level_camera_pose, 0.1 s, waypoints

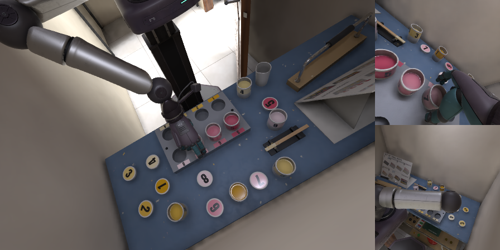R -130 626 223, 0 100 0, 44 0 -90, 81, tips 15 -1 124, 24 95 126, 6 95 125, -10 41 62, -22 40 57. Base. Camera 697, -23 88 41, 97 25 0
R467656306500600500544500410081t500500500i500500500m500500500r500500500l500500500 B500500500

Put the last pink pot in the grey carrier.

R467657306500600500544500410082t500499500m500501500r500500501l501500500
